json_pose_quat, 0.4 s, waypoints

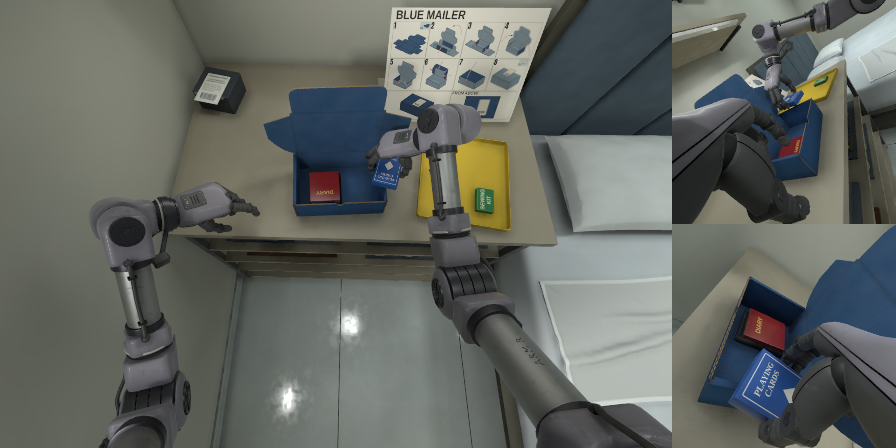R 598 -203 912, 0 0 -100, 42 91 0, 61, tips 15 8 124, 24 84 125, 5 84 125, -12 43 55, -28 40 51. L 491 165 974, 11 -32 -94, -32 89 -34, 40, tips 15 -9 124, 24 -84 126, 5 -43 74, -11 -40 66, -27 -38 59. Base. Head -9 69. Camera 215 -8 1576, 36 -5 -93, -15 -99 0
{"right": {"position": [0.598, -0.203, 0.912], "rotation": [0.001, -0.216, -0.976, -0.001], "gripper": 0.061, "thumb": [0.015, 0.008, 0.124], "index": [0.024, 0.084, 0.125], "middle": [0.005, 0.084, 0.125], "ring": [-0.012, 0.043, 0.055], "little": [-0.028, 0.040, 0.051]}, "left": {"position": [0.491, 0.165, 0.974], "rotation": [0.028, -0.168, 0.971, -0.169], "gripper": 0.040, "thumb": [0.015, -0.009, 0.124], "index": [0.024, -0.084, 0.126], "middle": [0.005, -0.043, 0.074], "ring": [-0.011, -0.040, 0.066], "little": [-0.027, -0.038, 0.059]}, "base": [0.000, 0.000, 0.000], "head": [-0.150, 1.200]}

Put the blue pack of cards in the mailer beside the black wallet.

{"right": {"position": [0.606, -0.143, 0.904], "rotation": [0.000, -0.079, -0.997, 0.000], "gripper": 0.046, "thumb": [0.017, 0.029, 0.122], "index": [0.023, 0.071, 0.124], "middle": [0.005, 0.074, 0.123], "little": [-0.027, 0.039, 0.051]}, "left": {"position": [0.491, 0.166, 0.974], "thumb": [0.015, -0.008, 0.124], "ring": [-0.012, -0.040, 0.066]}, "head": [-0.149, 1.200]}
